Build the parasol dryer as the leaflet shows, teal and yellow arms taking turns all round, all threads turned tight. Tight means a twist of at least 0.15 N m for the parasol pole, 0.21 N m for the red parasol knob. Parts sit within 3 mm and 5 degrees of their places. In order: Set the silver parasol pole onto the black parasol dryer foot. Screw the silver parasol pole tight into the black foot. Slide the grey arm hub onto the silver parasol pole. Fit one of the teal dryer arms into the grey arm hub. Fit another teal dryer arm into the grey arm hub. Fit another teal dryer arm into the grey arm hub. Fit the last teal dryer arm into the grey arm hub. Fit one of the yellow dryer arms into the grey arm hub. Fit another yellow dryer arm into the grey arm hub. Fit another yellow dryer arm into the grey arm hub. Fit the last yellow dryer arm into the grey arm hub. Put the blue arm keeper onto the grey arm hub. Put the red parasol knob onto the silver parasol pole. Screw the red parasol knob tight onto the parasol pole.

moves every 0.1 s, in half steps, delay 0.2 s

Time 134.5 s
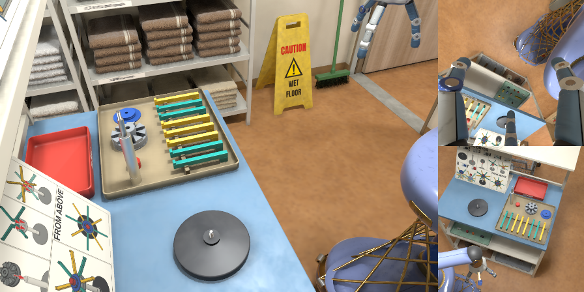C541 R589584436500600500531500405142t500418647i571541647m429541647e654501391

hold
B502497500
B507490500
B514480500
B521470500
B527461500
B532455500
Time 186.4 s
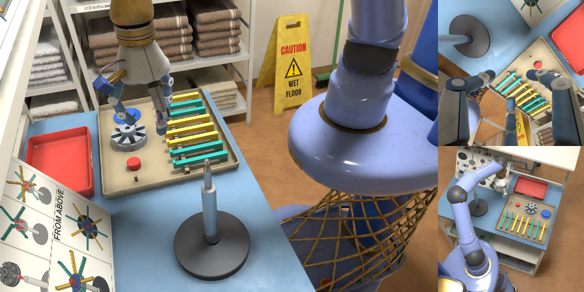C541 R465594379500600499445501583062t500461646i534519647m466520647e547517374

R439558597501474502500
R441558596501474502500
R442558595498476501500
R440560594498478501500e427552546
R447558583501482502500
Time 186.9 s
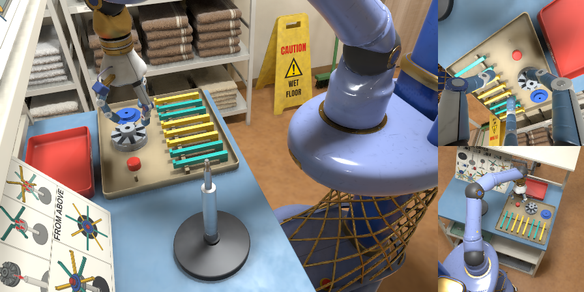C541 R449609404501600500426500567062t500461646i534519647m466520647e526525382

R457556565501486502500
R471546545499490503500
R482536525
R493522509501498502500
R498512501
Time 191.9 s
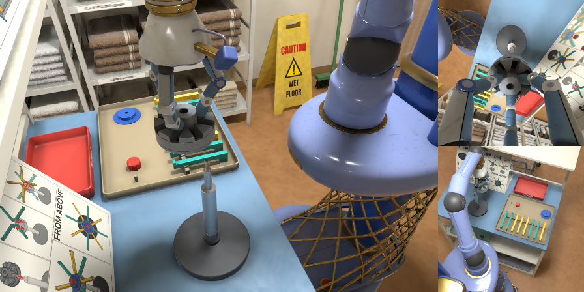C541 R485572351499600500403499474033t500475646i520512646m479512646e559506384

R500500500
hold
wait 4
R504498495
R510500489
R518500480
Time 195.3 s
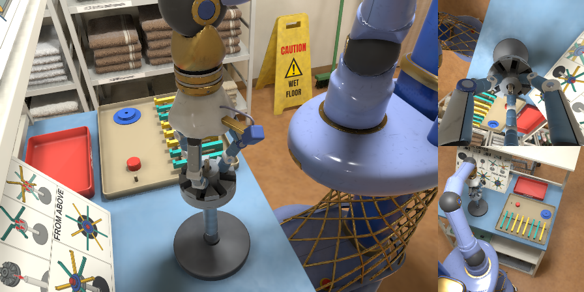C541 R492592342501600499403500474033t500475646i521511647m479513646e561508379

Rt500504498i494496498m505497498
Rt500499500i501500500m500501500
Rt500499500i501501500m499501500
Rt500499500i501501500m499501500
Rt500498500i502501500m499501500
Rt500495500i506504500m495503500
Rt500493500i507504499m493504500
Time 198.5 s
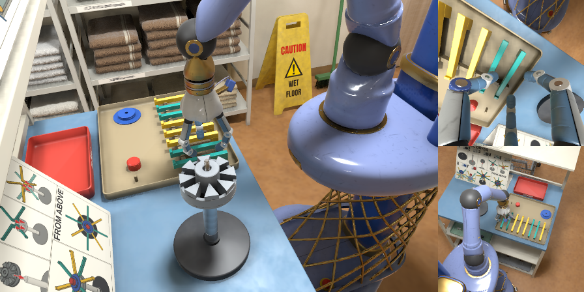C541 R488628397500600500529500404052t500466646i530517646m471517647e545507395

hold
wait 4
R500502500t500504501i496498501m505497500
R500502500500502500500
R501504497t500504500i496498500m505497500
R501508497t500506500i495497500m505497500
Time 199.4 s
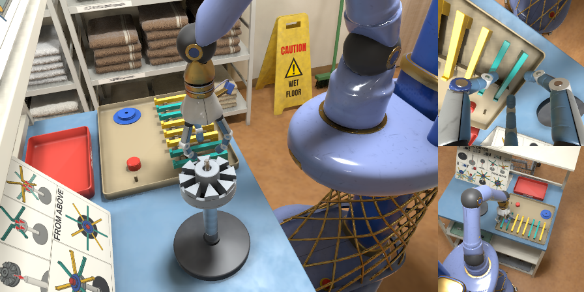C541 R488630398500600500530500405050t500467646i529517647m472516647e543508395

R499512498500502500500t500506500i495497500m505497500
R499514498t500505500i495497500m505497500
R499516498t500506500i495497500m505497500
R500520500t500506500i495497500m505497500
R500522500t500506500i495497500m505497500
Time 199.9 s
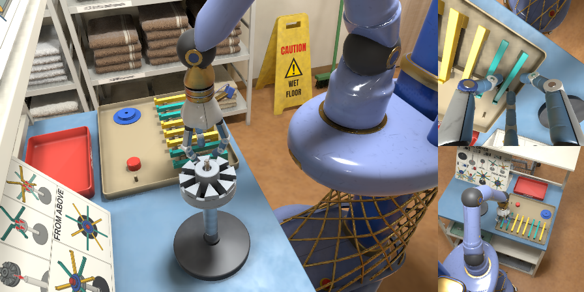C541 R488632397500600501529500404033t500476647i522513647m480512647e542509394

R500522500t500506500i495497500m505497500
R500516500t500506500i495497500m505497500
R500510500t500500499i495497500m505497500
R500504500i499499499m505496499
Rm506495499
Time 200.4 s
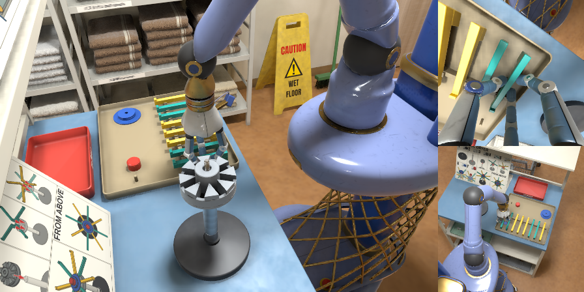C541 R487637397500600501529501404018t500484647i515509647m486509647e538512393

Rt500501500m506495499
Rt500501500m506495499
Ri499500500m503497498
Rt500505498i495497498m506494496
Rt500509496i490494495m510492492
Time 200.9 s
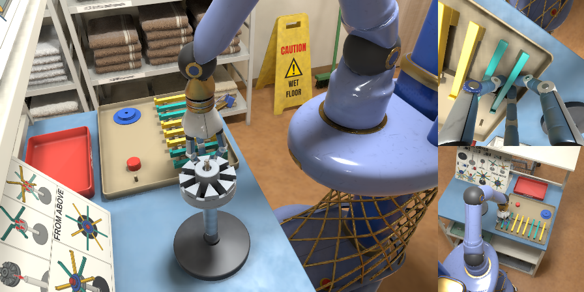C541 R487638397500600501529501404014t500481647i514508646m492507648e538512393

Rt500511495i489493494m512491491
hold
Rt500511495m508491494
hold
hold
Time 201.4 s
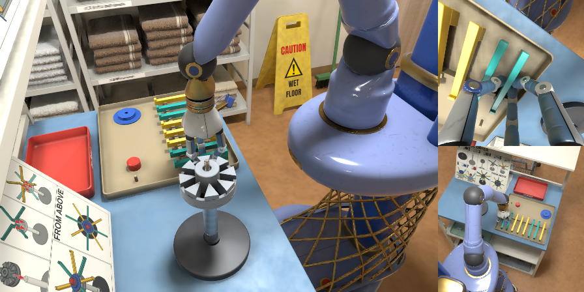C541 R487638397500600501529500404007t500482647i509505644m496506645e538512393

R500490500
R499478498
R498458492500498500500
R495442480501496502500
R487428459501494502500i494495497m507490495
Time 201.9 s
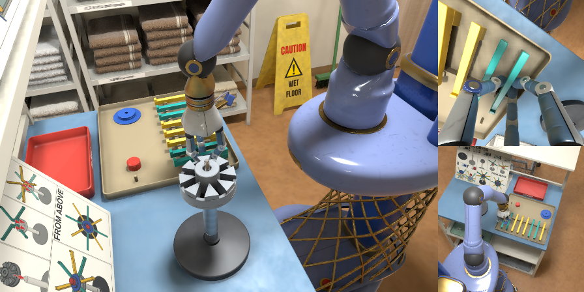C541 R487636397500600500529500404007t500482647i508505644m496506645e539511393

R480418440503492501500e539486488
R472416426503490501500
R470418418503490501500
R469418413503488501500
R471420412504488502500
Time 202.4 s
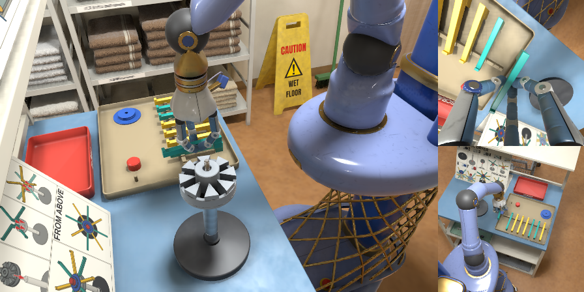C541 R484617385499600502534502406007t500482647i508505645m496505646e549506393

R473422411504488502500
R475424408503488501500
R478428404503488501500
R483432401503488501500i494494496m506489494
R493440397503490501500
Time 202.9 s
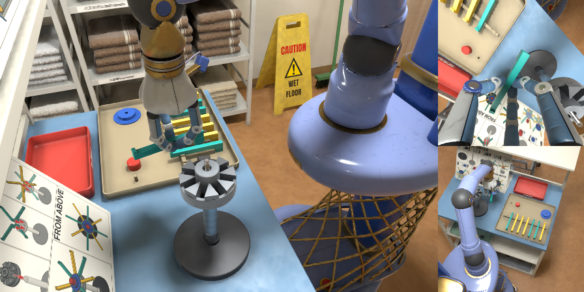C541 R476595362496600505544506410007t500482647i508505645m496505646e550508387

R497450397503490501500e483538447
R502472410e485538451
R506492424500496500500
R506510452
R504518475
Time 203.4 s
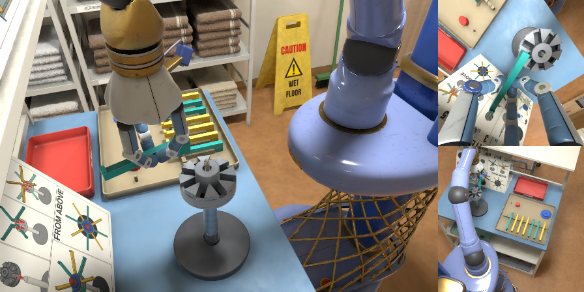C541 R474581337495600508551510415007t500482647i508505645m495505646e546516375

R502514492
R501508497
R500502500
hold
Rt500512494i495494496m505489494
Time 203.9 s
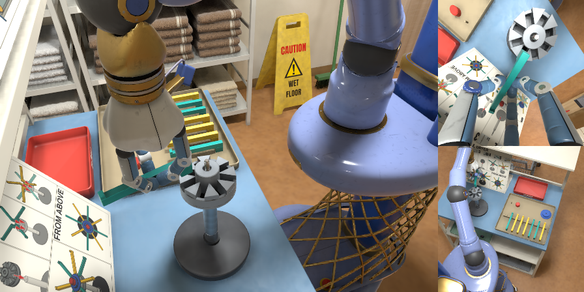C541 R475583330495600508552509415007t500482647i508505645m495505646e545519371

hold
hold
R503504501497502499500
R507510503496504500500
R508520505
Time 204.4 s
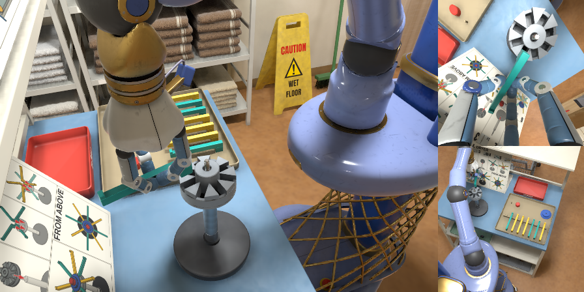C541 R475584330495600508552509415007t500482647i508504644m495504646e545519371

R505526504498504501500i496495497m505490495
R501530502498502501500
R501532502
R501530502
R500526500
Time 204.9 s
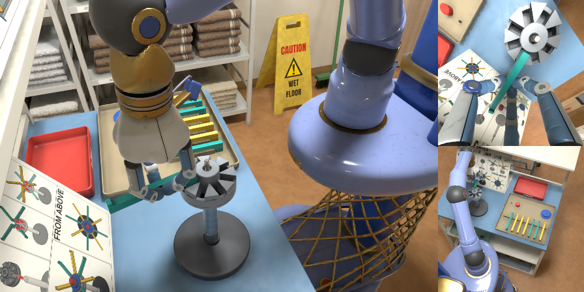C541 R476590330495600505550507413007t500482647i508505644m495505646e546518372

R500516500
R500506500
R500502500
hold
hold
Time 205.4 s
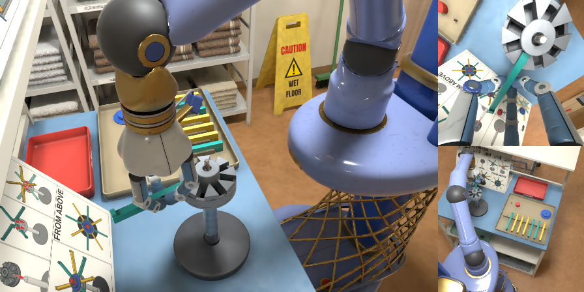C541 R476595330495600505550507413007t500482647i508505644m495505646e546519372

hold
Rt500507497i498497499m502495498
R500500500500498500500t500500501i499500500m501500500
Rt500499500i501500500m499500500
Rt500499500i502501500m499500500
R501498502t500499499i502501500m498501500
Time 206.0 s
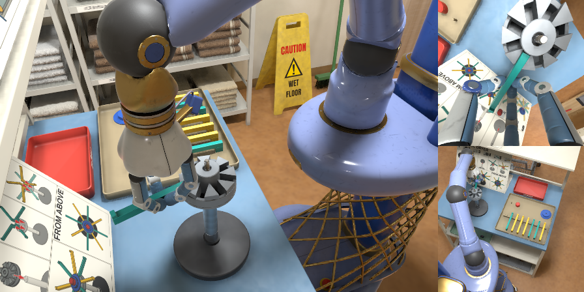C541 R476595330495600505550507414008t500481647i508505645m495505646e546519372

Rt500498499i503501500m497501500
Rt500494499i507504501m489505500
Ri508504501m488505500
Rt500501500i504503501m492503500
R499490498t500498500i507504501m492504500
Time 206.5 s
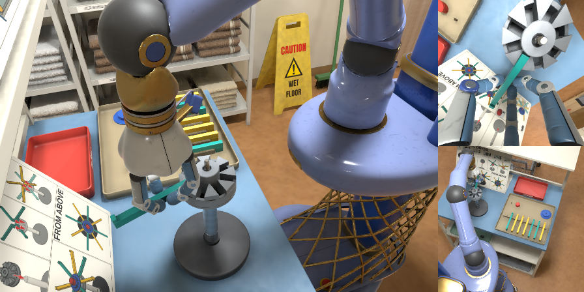C541 R476595330495600505550507414017t500477647i512507645m491507646e546518372

R499478498500502500500t500496500i508505501m492504501
R498456508t500496500
R494436522500502500500
R493452555499504498500
R492490593499506498500e517466544
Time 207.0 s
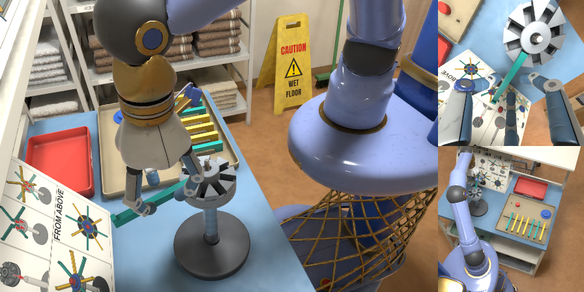C541 R476590331495600505550507413039t500471646i523513647m477513647e546518373

R493524614499506498500e520464549
R499540615499508498500e517468548
R505552611499510498500e513474546
R512558609499510498500e510480541
R514562606499510498500e505484536
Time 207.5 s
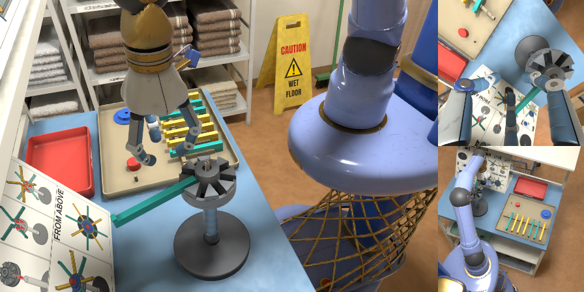C541 R475589354496600504545505411041t500471646i525514647m476514647e550510384

R516564605498510497500e501488532
R519566603498510497500e496492528
R522568603499510498500e491496524
R524570600499508498500
R523572593499508498500
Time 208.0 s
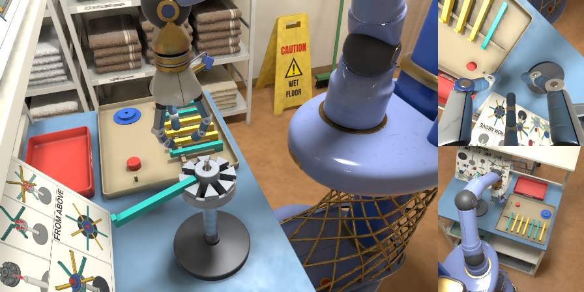C541 R479606382498600501537502407041t500471646i525514647m476514647e550506394

R519568579499508498500
R515562564
R509548539500502500500
R505536520
R501520506501502502500
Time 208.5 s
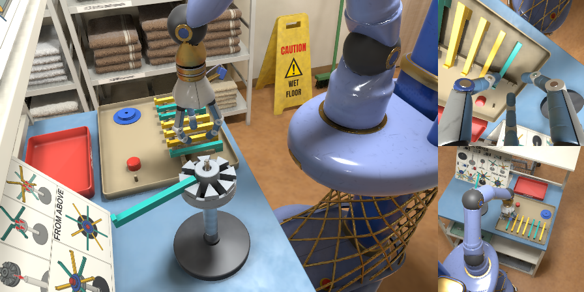C541 R484624404500600500531500405041t500471646i525514647m476514647e544507398

R499510503
hold
hold
R500500500
hold
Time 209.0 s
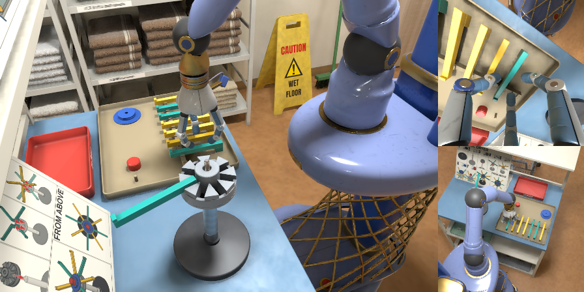C541 R484630407499600500530500405041t500471646i525514647m476514647e540509398

hold
R500508500t500501500i499499500m502499500
R502518499500502500500t500505500i496497500m505497500
R502530499
R502538499t500505500i495497500m505497500
R500530500t500505500i495498500m505497500
R500514500t500505500i495498500m505497500
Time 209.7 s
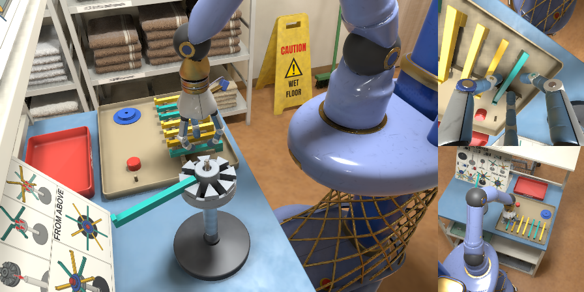C541 R485634406500600500529500404034t500475646i522512647m479512647e538510397

R500504500500500500500t500505500i495497500m505497500
Rt500505500i495497500m505497500
Rt500505500i495497500m505497499
Rt500499500i495497500m506496499
Ri499499499m506496499
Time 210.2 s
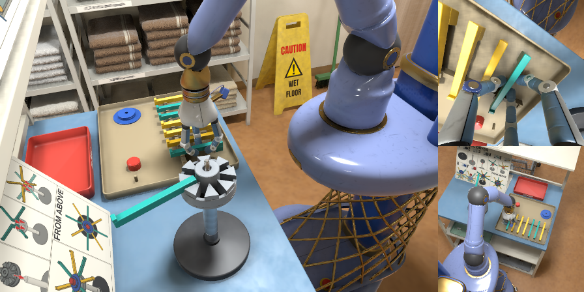C541 R485638406500600500529500404019t500482647i515509647m486508647e535512397

Rt500499499
Rm506496499
Rm506496499
Ri499500500m502498498
Rt500506498i495497498m505495496
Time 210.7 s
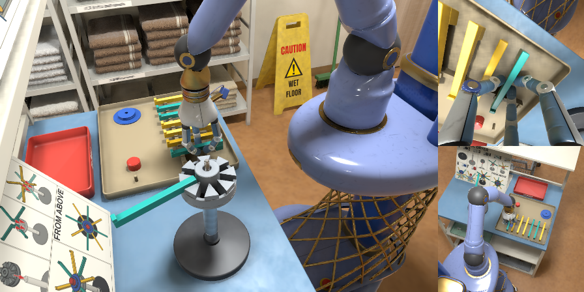C541 R485638406500600500529500404014t500480647i512507646m491506648e535512397

Rt500510496i490494495m509493493
Rt500511495i489493494m511492492
Ri492495495
R500498500t500510496m509491494
R500490500
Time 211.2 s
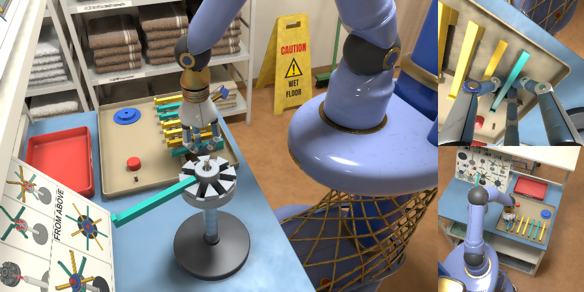C541 R485638406500600500529500404007t500482646i508505644m495505645e535512397

R500478500500498500500e516492495
R501458495500492500500
R507440484500482500500
R513422471498472501500
R521410457498462501500
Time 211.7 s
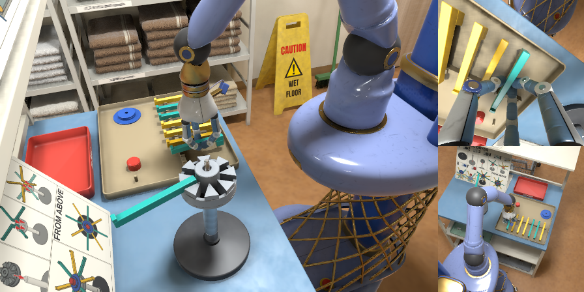C541 R485633406500600500531500405007t500482646i508505644m496505646e538510397

R528408446500454500500
R530408438501448502500
R531412430499444503500
R532416425498442501500
R532420421500438500500
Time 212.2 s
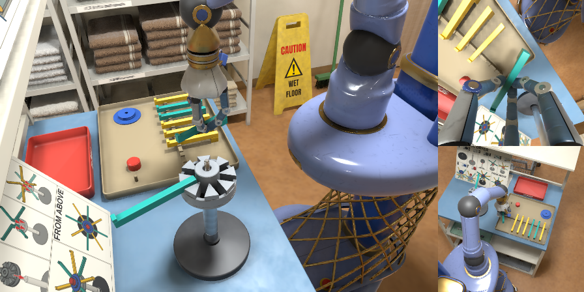C541 R490610394498600499563501422007t500482646i508505644m496505646e557501404

R533426418501438502500
R531430412501436502500
R530436410499436503500
R529442404499438503500
R527448400501440502500
